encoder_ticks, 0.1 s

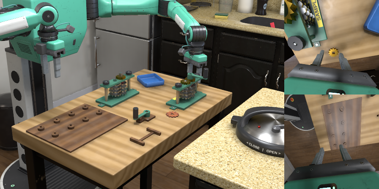R joints 98 70 -81 128 -78 101 -31, 432 -320 203, 1 0 -100, 100 0 1, 53. L joints 91 46 -99 85 -89 81 -74, 663 309 48, 1 0 -100, -92 39 -1, 52. Torso joints 609. Base. Camera 1487 -1198 699, -55 74 -40, 80 60 1
3164,2845,1132,3499,1163,3201,1697,53,3087,2575,916,3021,1039,2967,1209,52,609,0,0,2048

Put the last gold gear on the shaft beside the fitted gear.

3162,2854,1134,3496,1162,3204,1683,53,3087,2576,916,3021,1039,2967,1209,52,609,0,0,2048
